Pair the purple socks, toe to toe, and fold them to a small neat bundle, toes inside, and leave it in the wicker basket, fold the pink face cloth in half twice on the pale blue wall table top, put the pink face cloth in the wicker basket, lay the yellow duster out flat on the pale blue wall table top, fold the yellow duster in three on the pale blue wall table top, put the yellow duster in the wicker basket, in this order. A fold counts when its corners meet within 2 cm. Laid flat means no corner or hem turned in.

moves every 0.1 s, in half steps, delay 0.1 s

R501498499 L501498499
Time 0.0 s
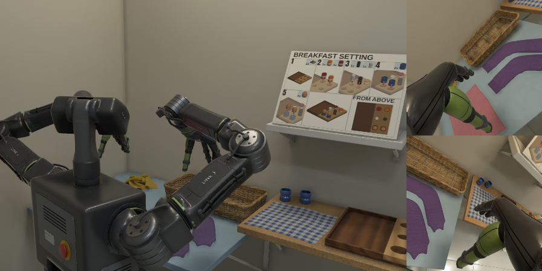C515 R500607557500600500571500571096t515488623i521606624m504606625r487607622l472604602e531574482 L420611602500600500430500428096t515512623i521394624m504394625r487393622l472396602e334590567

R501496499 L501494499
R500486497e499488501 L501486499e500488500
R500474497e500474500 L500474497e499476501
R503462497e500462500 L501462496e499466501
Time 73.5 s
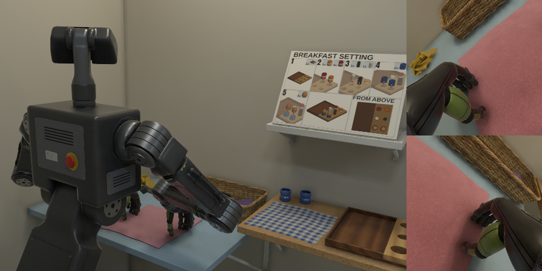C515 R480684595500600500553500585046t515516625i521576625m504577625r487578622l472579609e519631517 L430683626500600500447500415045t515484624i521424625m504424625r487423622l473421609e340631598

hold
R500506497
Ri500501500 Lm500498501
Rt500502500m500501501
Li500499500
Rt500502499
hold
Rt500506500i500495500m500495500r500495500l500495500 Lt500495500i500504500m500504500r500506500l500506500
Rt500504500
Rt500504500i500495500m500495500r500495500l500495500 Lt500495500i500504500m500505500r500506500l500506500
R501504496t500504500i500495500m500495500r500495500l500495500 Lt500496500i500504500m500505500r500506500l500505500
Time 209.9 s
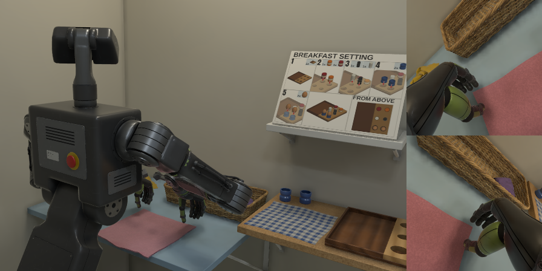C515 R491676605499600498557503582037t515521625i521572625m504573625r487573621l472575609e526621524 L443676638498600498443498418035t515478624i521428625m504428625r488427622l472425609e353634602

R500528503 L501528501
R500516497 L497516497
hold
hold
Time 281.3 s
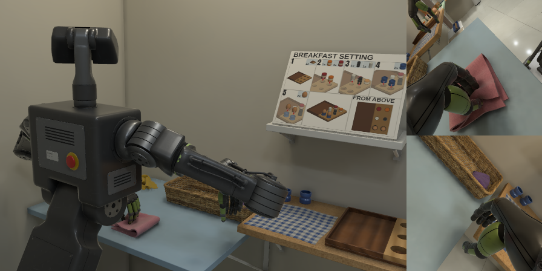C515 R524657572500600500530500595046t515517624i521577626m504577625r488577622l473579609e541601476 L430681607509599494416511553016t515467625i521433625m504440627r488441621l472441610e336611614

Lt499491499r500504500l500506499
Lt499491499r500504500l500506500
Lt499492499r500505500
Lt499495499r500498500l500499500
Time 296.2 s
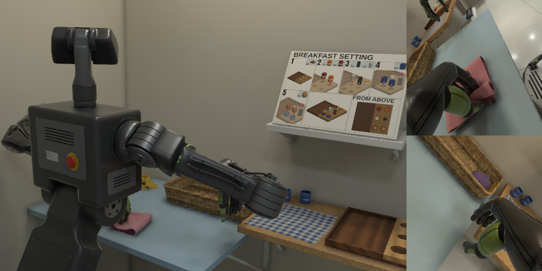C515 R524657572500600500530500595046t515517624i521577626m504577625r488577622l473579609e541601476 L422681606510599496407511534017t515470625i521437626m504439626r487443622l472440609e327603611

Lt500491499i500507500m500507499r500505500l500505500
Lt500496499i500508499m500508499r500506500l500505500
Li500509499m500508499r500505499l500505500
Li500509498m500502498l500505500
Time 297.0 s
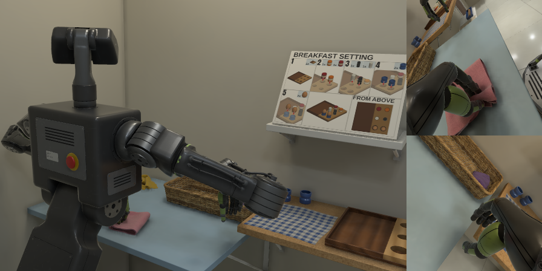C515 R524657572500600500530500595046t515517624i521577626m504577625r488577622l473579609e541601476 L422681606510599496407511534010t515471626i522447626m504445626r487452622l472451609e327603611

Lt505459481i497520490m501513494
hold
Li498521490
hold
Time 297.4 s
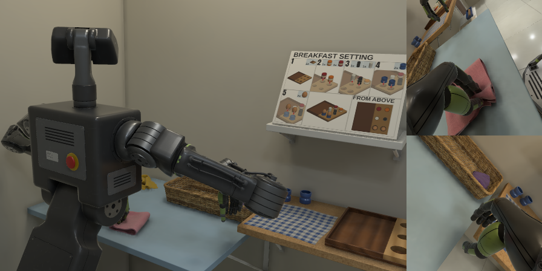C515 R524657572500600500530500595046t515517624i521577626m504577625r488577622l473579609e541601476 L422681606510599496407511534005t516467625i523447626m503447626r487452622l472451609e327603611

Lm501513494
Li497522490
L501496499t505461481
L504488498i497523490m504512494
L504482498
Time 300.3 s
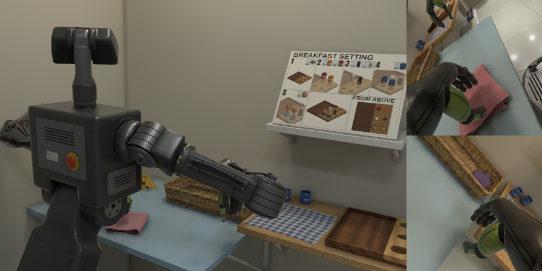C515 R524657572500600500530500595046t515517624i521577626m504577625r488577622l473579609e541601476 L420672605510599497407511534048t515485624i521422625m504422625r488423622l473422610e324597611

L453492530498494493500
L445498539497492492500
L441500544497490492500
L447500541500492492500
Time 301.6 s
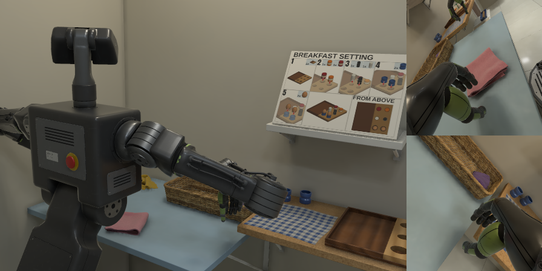C515 R524657572500600500530500595046t515517624i521577626m504577625r488577622l473579609e541601476 L402671618520598495405521525046t515484625i521423625m504423625r488422622l473420609e315584604

L545518495498490482500t500499499i500499500m500499500
L548518498496488480500t500501500i500501500m500501500
L540522498498490485500t500502500
L529522494498494490500
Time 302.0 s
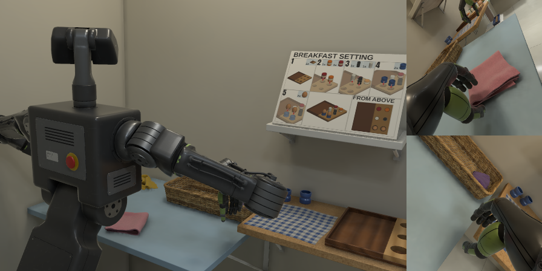C515 R524657572500600500530500595046t515517624i521577626m504577625r488577622l473579609e541601476 L414675618535594494408535516045t515483624i521424625m504423625r488423622l473421609e318595605

L520522496
L511520497
L504512496501500499500
L501502496
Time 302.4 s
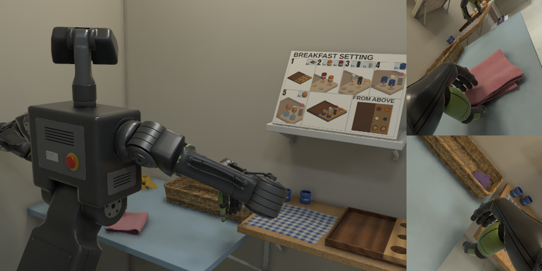C515 R524657572500600500530500595046t515517624i521577626m504577625r488577622l473579609e541601476 L417680617537593494408537514044t515482624i521424625m504423625r488423622l473421609e320600605

hold
hold
hold
L504498498
L508498497
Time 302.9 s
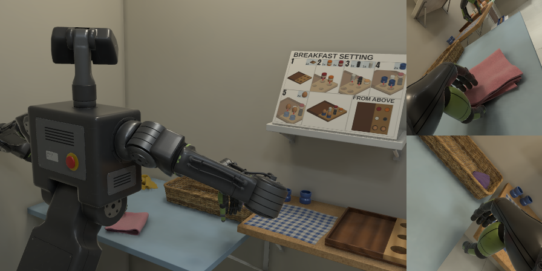C515 R524657572500600500530500595046t515517624i521577626m504577625r488577622l473579609e541601476 L417680617537593494408538515044t515483624i521424625m504423625r488423622l473421609e320601605

L511500494
L511500494
hold
hold
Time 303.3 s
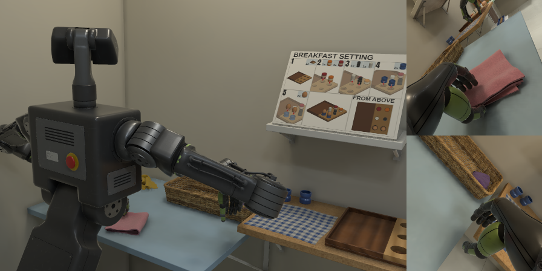C515 R524657572500600500530500595046t515517624i521577626m504577625r488577622l473579609e541601476 L419680616537593494408537515044t515483624i521424625m504423625r488423622l473421609e321602606

hold
Lt500495500i500504500m500505500r500505500l500504500
hold
Li500504500m500505500r500505500l500504500
Lt500497500i500504500m500505500r500505500l500504500
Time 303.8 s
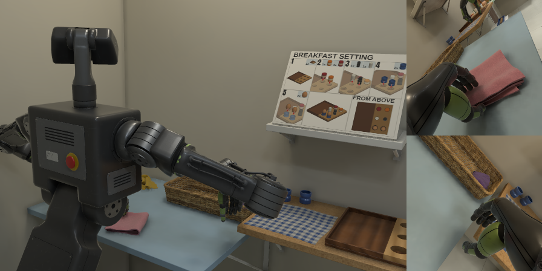C515 R524657572500600500530500595046t515517624i521577626m504577625r488577622l473579609e541601476 L419680616537593494408537515036t515479624i521428625m504428625r488428622l472425609e321602606

Lt500497500i500504500m500505500r500505500l500504500
Lt500497500i500504500m500505500r500505500l500505500
Lt500497500i500504500m500505500r500505500l500505500
Lt500497500i500504500m500505500r500505500l500505500
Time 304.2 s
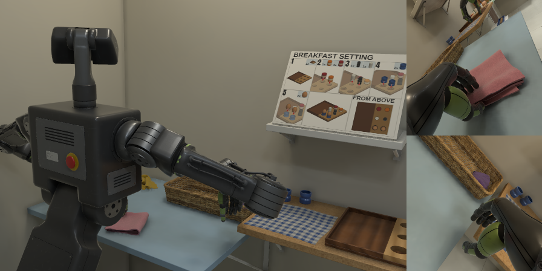C515 R524657572500600500530500595046t515517624i521577626m504577625r488577622l473579609e541601476 L419680616537593494408537515028t515476624i521432625m504434625r488433622l472430609e321602606

Lt500496500i500504500m500505500r500505500l500506500
Lt500496500i500504500m500505500r500505500l500506500
Lt500496500i500504500m500505500r500505500l500506500
Lt500496500i500504500m500505500r500505500l500506500
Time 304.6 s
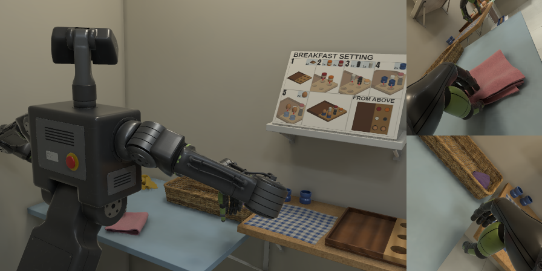C515 R524657572500600500530500595046t515517624i521577626m504577625r488577622l473579609e541601476 L419680616537593494408537515018t515472624i521437625m504440626r488440622l472437610e321602606

Lt500496500i500504500m500506500r500505500l500506500
Lt500495500i500504500m500506499r500506500l500506500
Lt500495500i500504500m500506499r500506500l501506500
Lt500495500i500505500m500506499r500506500l501506500
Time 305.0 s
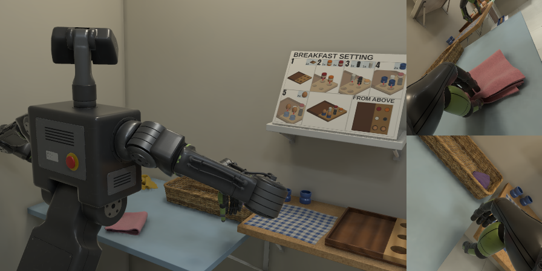C515 R524657572500600500530500595046t515517624i521577626m504577625r488577622l473579609e541601476 L419680616537593494408537515009t515468624i521442625m504446626r488446622l472445610e321602606

Lt500494500i500505500m500505500r500506500l500506500
Lt500493500i500506500m500506500
Lt500492499i500507499
Lt500497498i500508498
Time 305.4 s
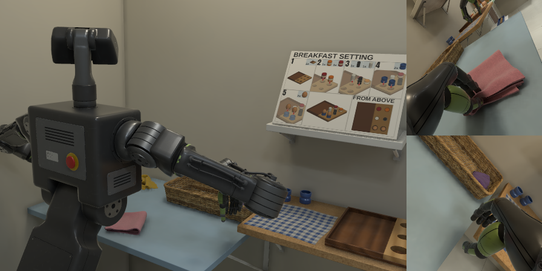C515 R524657572500600500530500595046t515517624i521577626m504577625r488577622l473579609e541601476 L419680616537593494408538515004t515466626i521445626m504449627r487453622l472451610e321602606

Lt500487497m501506497
Lt502473491i499512495m501509495
Lt504461483i498518492m501512493
Lt505459479i497520490m501514492
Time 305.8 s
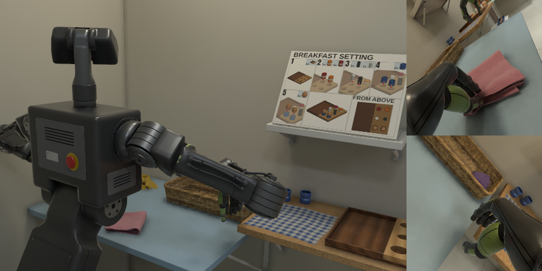C515 R524657572500600500530500595046t515517624i521577626m504577625r488577622l473579609e541601476 L419680616537593494408537515002t515465626i522448626m503449627r488453622l472451610e321602606

hold
Lt505461480i498521490
hold
hold
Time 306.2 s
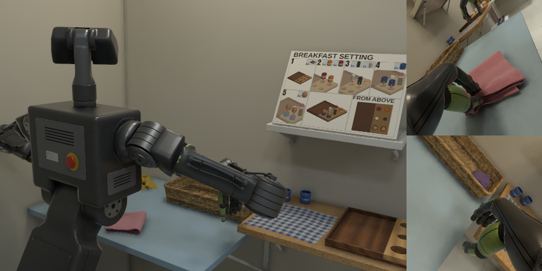C515 R524657572500600500530500595046t515517624i521577626m504577625r488577622l473579609e541601476 L419680616537593494408537515001t517463625i522447626m507449627r488453622l472451610e321602606

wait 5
L501492499
L504486498
L504484498
L504486498
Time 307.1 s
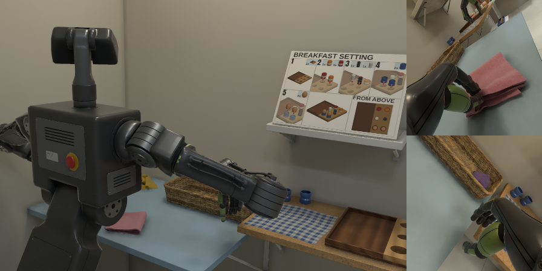C515 R524657572500600500530500595046t515517624i521577626m504577625r488577622l473579609e541601476 L420678616537593494408537515001t517463625i522447626m507449627r488453622l472451610e321601606

hold
L500496500
hold
hold
hold
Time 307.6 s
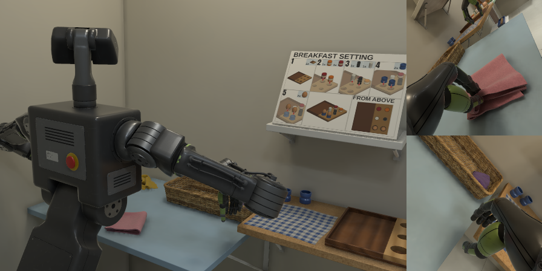C515 R524657572500600500530500595046t515517624i521577626m504577625r488577622l473579609e541601476 L420677617537593494408537515001t517463625i522447626m507449627r488453622l472451610e321600606

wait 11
L506488497500502506500
L511478497501504511500
L514474499502504513500
L513476501502506513500
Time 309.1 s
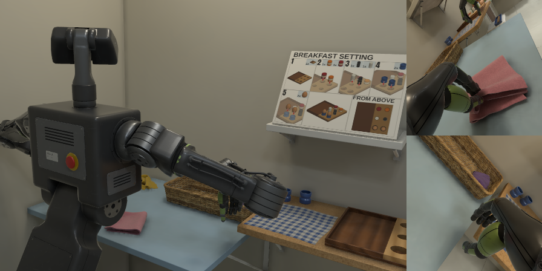C515 R524657572500600500530500595046t515517624i521577626m504577625r488577622l473579609e541601476 L422674616532595494407532517001t517463625i522447626m507449627r488453622l472451610e322598609

L509484508502512513500
L506492514503516511500
L505496515503516508500
L506496514502514507500
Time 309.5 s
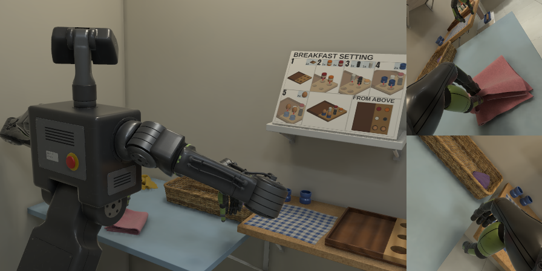C515 R524657572500600500530500595046t515517624i521577626m504577625r488577622l473579609e541601476 L423672619522597494406523526000t517463625i522447626m507449627r488453622l472451610e326596613

L505496507
L500498503500504500500
L499498499500502500500
hold
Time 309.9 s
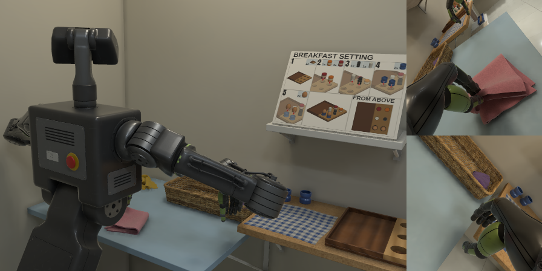C515 R524657572500600500530500595046t515517624i521577626m504577625r488577622l473579609e541601476 L424672621520598493407521532000t517464625i522447626m507449627r488453622l472451610e328597614

L500498497
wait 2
L506498497
L510498495
L507498495
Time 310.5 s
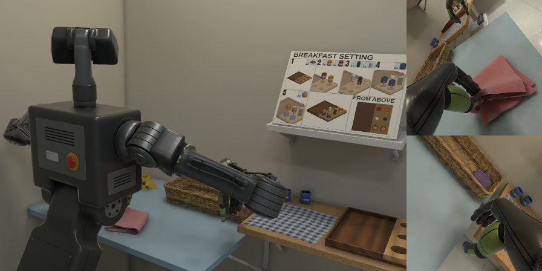C515 R524657572500600500530500595046t515517624i521577626m504577625r488577622l473579609e541601476 L425672620520598493407521532000t517464625i522447626m507449627r488453622l472451610e328597615

hold
hold
hold
L511484497502500504500
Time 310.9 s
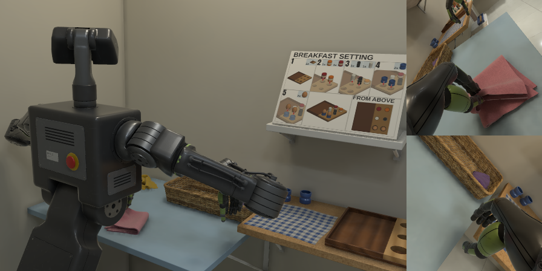C515 R524657572500600500530500595046t515517624i521577626m504577625r488577622l473579609e541601476 L425672620519598493407521532000t517464625i522447626m507449627r488453622l472451610e329597615

L525470493503500508500
L534466493503500511500
L538468491503500511500
L538472491503500511500
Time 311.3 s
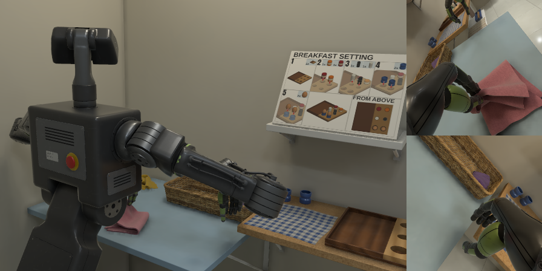C515 R524657572500600500530500595046t515517624i521577626m504577625r488577622l473579609e541601476 L431667619513599496406514532000t517464625i522447626m507449627r488453622l472451610e332596618

L532478491503500508500
L510494498501500501500
L485508502498500496500
L470518503497500492500
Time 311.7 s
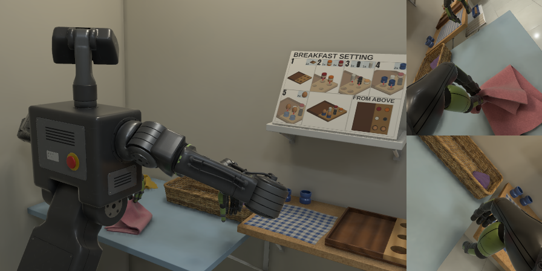C515 R524658572500600500530500595046t515517624i521577626m504577625r488577622l473579609e541601476 L435664618509600497406510532000t517464625i522447626m507449627r488453622l472451610e337597621

L466520504498500490500
L468522506498500490500
L472520504497500492500
L476520503498500493500
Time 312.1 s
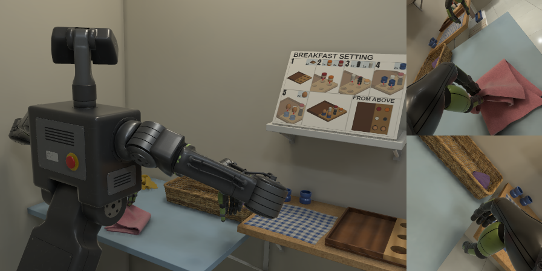C515 R524657572500600500530500595046t515517624i521577626m504577625r488577622l473579609e541601476 L429669620516599495407517532000t517464625i522447626m507449627r488453622l472451610e332597617

L479518502500500494500
L487510502
hold
hold
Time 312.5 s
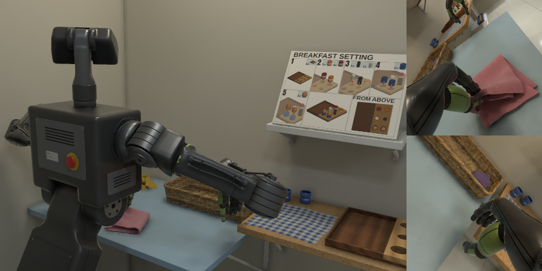C515 R524657572500600500530500595046t515517624i521577626m504577625r488577622l473579609e541601476 L426672620519598494407520532000t517463625i522447626m507449627r488453622l472451610e329598615

hold
L510484492500500503500e508488510
L521472486500500508500
L529466486503500511500
L532468483503500514500
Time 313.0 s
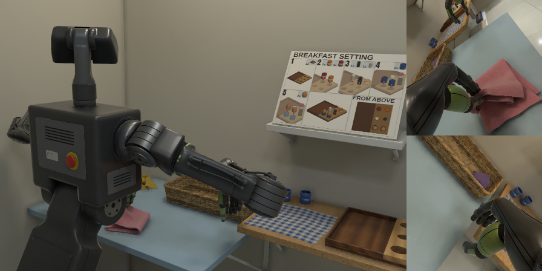C515 R524657572500600500530500595046t515517624i521577626m504577625r488577622l473579609e540601476 L429668618514599495406515532000t517464625i522447626m507449627r488453622l472451610e332595618

L530470484503500511500
L523476486503500508500
L512486492502500507500
hold
